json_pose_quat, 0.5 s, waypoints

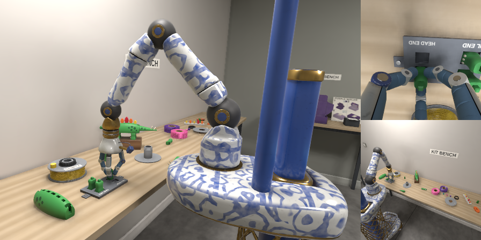R 472 -2 38, 2 -2 -100, 67 74 0, 14, tips 0 -14 146, 12 7 146, -15 9 146. Base. Camera 56 758 434, 19 -96 -20, -98 -21 6
{"arm": {"position": [0.472, -0.002, 0.038], "rotation": [0.013, 0.360, 0.933, -0.005], "gripper": 0.014, "thumb": [0.000, -0.014, 0.146], "index": [0.012, 0.007, 0.146], "middle": [-0.015, 0.009, 0.146]}, "base": [0.000, 0.000, 0.000]}

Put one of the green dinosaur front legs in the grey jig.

{"arm": {"position": [0.473, -0.002, 0.030], "rotation": [0.014, 0.360, 0.933, -0.005], "gripper": 0.001, "thumb": [-0.001, -0.001, 0.139], "index": [-0.006, -0.002, 0.136], "middle": [0.006, -0.003, 0.134]}, "base": [0.000, 0.001, 0.000]}
